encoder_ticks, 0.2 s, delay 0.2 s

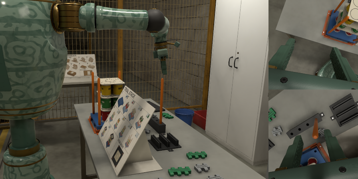R joints 89 70 -98 80 111 -96 -64, 451 -542 342, 4 -16 -99, -97 -24 0, 40. L joints 90 42 -79 97 112 -79 -155, 531 120 481, 34 -45 -83, -80 -60 0, 66. Torso joints 567. Base. Camera -891 -700 563, 95 23 -23, 23 -97 1
3064,2849,937,2954,3310,954,1320,40,3071,2527,1151,3156,3317,1153,279,66,567,0,0,2048

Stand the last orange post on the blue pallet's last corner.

3007,2840,930,2957,3263,1032,1313,40,3071,2527,1151,3157,3317,1153,279,66,567,0,0,2048
